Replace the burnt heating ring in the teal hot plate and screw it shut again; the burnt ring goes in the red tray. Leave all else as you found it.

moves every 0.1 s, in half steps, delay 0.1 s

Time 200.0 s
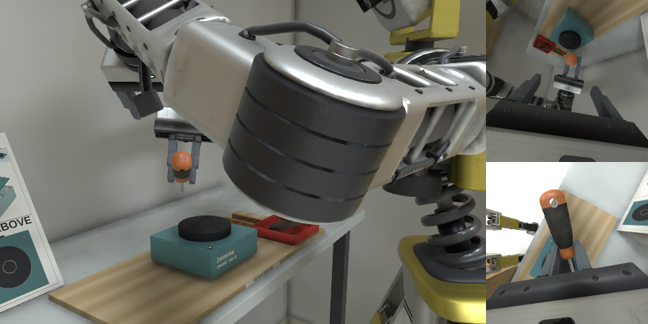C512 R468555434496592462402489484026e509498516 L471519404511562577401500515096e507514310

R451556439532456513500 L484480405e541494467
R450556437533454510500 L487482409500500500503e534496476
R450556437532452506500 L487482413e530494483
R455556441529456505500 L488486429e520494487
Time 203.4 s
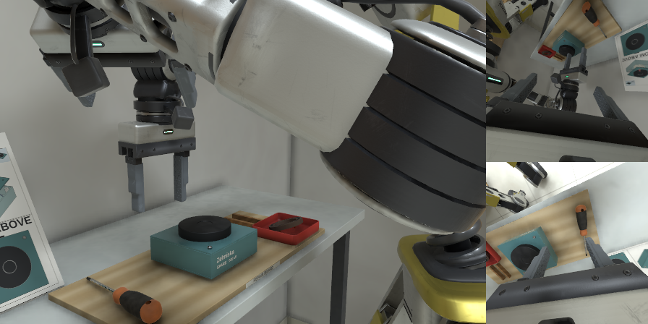C512 R468553415500600500431500427069e500492480 L467513376511562577401500514110e517512303

R529476508
R512488504 L500500500
hold
hold
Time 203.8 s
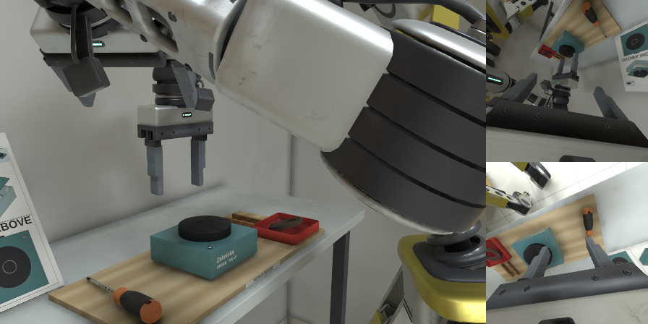C512 R472550416500600500431500427069e501490483 L467513376511563577401500514110e517512303

hold
hold
hold
hold
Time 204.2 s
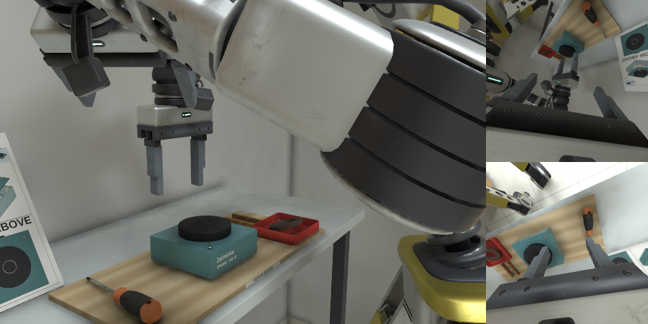C512 R472550416500600500431500427069e501490482 L467513376511563577401500514110e517512303

hold
hold
hold
hold
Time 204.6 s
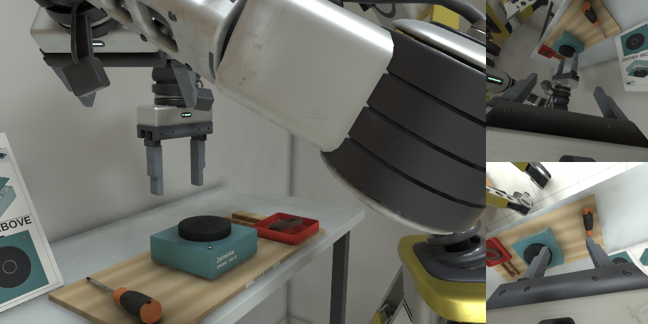C512 R472550416500600500431500427069e501490482 L467513376511563577401500514110e517512303

done
